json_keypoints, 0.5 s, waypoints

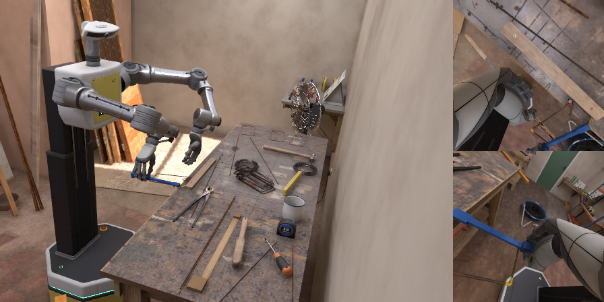R 389 -82 11, 7 2 -100, -17 -98 -4, 18, tips 19 49 129, 25 82 137, 7 85 140, -11 89 131. L 518 82 52, -19 -83 -52, -3 -53 85, 26, tips 15 -30 134, 25 -73 135, 7 -73 135, -11 -73 131. Base. Camera 1160 -1476 865, -25 88 -41, 95 31 9
{"right": {"points": [380.7, -84.7, 130.2, 392.7, -63.1, 11.3, 386.1, -100.4, 9.9], "thumb": [18.8, 49.4, 128.8], "index": [25.1, 82.3, 137.5], "middle": [7.3, 84.7, 139.9], "ring": [-10.9, 89.1, 131.3]}, "left": {"points": [541.0, 181.6, 115.0, 516.9, 69.6, 72.2, 518.5, 94.0, 32.7], "thumb": [15.3, -30.3, 133.6], "index": [24.7, -73.0, 135.1], "middle": [6.8, -73.0, 135.0], "ring": [-11.2, -73.3, 131.3]}, "base": [0.0, 0.0, 0.000]}

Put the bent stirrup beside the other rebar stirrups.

{"right": {"points": [383.0, -80.9, 130.1, 394.3, -64.1, 11.3, 390.5, -86.8, 10.0], "thumb": [18.9, 65.0, 120.8], "index": [22.4, 46.7, 127.3], "middle": [5.8, 52.9, 129.7], "ring": [-11.0, 82.1, 130.4]}, "left": {"points": [541.0, 107.6, 81.5, 518.2, -4.5, 38.6, 519.3, 20.0, -0.8], "thumb": [14.5, -29.8, 134.4], "index": [24.4, -72.0, 135.1], "middle": [6.6, -72.2, 135.2], "ring": [-11.2, -72.1, 131.0]}, "base": [0.4, -0.5, -0.001]}
